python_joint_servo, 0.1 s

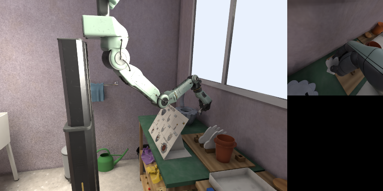R joints -22 43 72 -18 -94 85, 779 240 229, 16 41 -90, 52 -81 -28, 4, tips 19 40 149, 30 63 149, 8 62 149, -13 52 68. Torso joints 732. Base. Camera 35 -866 637, 21 95 -24, 98 -22 0
arm.servo_j([-0.386, 0.747, 1.258, -0.315, -1.633, 1.476])
arm.gripper.move(0.004)
arm.move_thumb(0.019, 0.040, 0.149)
arm.move_index(0.030, 0.063, 0.149)
arm.move_middle(0.008, 0.062, 0.149)
arm.move_ring(-0.013, 0.052, 0.068)
torso.move(0.732)
base.move(0.000, 0.000, 0.000)

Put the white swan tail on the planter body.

arm.servo_j([-0.457, 0.800, 1.192, -0.381, -1.698, 1.679])
arm.gripper.move(0.000)
arm.move_thumb(0.022, 0.058, 0.143)
arm.move_index(0.029, 0.055, 0.146)
arm.move_middle(0.007, 0.054, 0.145)
